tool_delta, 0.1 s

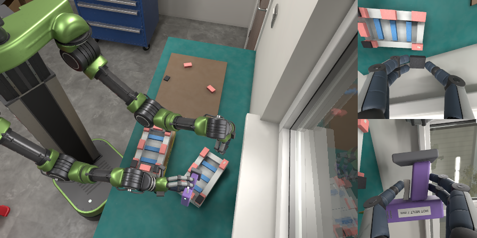R 50 1068 364, 100 0 0, 0 -100 0, 47, tips 0 -36 146, 12 31 147, -12 27 147. L 211 1078 546, 10 99 -8, 61 0 79, 31, tips 0 24 146, 12 -24 146, -12 -23 146. Base. Camera 1302, 1 84 54, 100 -1 0

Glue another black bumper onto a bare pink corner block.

R499500501500500500485t500506499i500497499m500497499 L486505571500500500499t500499499i500501500m500501500 B500500500
